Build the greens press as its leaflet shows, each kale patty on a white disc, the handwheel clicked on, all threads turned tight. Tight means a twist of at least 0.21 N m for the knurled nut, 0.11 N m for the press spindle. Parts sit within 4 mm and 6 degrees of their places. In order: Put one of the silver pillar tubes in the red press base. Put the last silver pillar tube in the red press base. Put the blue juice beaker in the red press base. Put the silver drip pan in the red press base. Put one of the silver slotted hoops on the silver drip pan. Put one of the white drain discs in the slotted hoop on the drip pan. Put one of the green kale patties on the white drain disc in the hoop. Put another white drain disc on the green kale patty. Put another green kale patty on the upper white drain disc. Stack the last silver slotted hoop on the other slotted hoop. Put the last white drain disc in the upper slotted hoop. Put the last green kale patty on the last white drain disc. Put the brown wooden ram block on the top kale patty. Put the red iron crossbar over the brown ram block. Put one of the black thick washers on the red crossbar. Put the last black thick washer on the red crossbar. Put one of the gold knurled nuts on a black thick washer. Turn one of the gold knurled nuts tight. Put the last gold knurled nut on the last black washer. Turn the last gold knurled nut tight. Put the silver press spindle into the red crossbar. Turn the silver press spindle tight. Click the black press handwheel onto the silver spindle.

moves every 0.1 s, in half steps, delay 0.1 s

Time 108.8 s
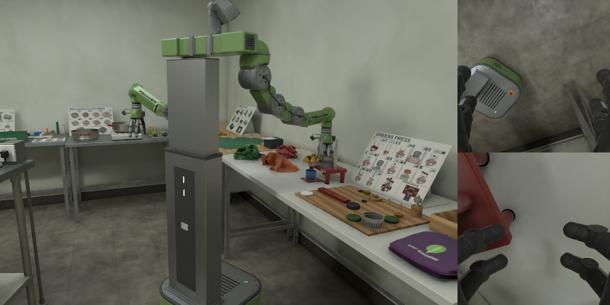C512 R645607722501600496502504600057t518464638i518537638m482537638r482463638e585540675 L366577752500600500508500600126t518574647i518426647m482426647r482574647e429541714

R499496494506500501500t501496501
R497484494508500503500
R499462494508500501500t500497500
R502436496t499501499
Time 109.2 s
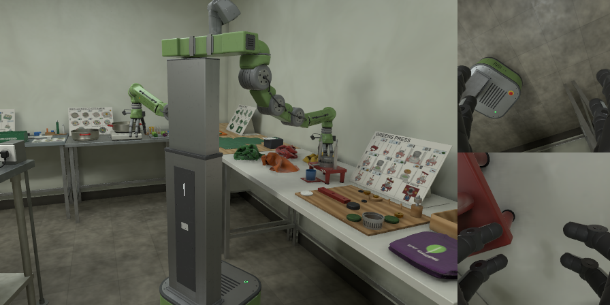C512 R644606722500600499502501600060t519461639i518537638m482537638r482463638e584541674 L367577752500600500508500600126t518574647i518426647m482426647r482574647e429541714

R500412496
R500396498t500502499
R500394498
R500398500
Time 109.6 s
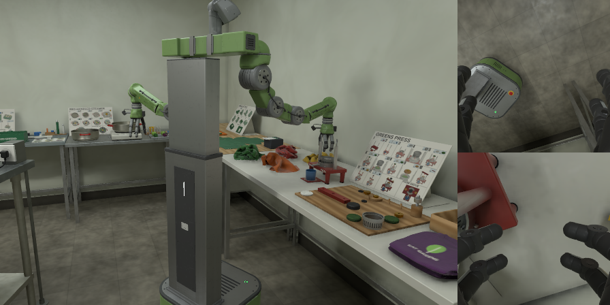C512 R644590721501600501502499600059t518462638i518537638m482537638r482463638e584538673 L367577752500600500508500600126t518574647i518426647m482426647r482574647e428540714

R500412498
R500428498
R500450496
R500468498
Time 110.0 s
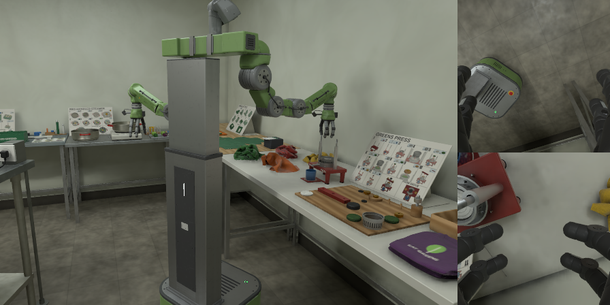C512 R644572722501600501502499600058t519463638i518537638m482537638r482463638e586529674 L367577752500600500508500600126t518574647i518426647m482426647r482574647e428540714

R500484498
hold
hold
hold
